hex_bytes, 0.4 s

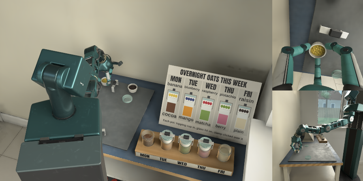R -197 1174 1297, 0 100 0, -57 0 -82, 48, tips 0 -32 152, 28 16 152, -28 16 152. Base. Camera 2012, -2 70 72, 100 2 0

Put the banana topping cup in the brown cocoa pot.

8027FE750800800800C7D8008197F47DE7F27F381A7EC7F4800800800
